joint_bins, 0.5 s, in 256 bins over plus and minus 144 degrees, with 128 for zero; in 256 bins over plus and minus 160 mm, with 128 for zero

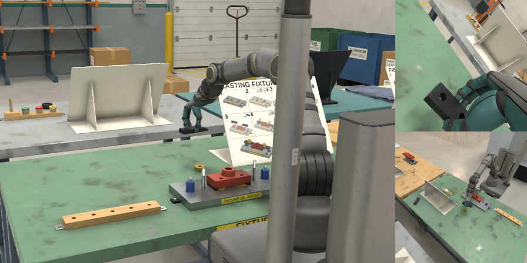R joints 22 31 28 80 -8 37 -9, 620 22 147, 0 0 -100, 97 22 0, 25, tips 13 20 104, 20 57 105, 5 57 105. Torso joints 523. Base. Camera -767 692 578, 86 -43 -28, -44 -90 2

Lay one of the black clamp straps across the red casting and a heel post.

115 112 122 149 119 123 153 32 128 128 128 128 128 128 128 128 128 128 128 128 128
